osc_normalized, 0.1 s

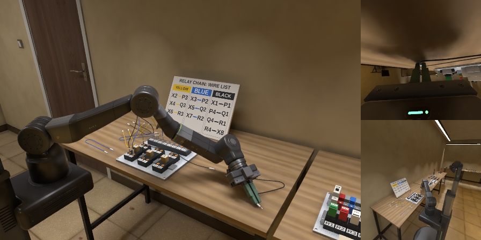R 399 -746 18, -37 -70 -61, 88 -47 0, 5. Base. Camera -372 -1022 677, 73 56 -39, 59 -80 -5

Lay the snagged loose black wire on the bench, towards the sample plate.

[-0.002, -0.002, 0.001, 0.000, 0.000, 0.000, 0.68, 0.000, 0.000, 0.000]
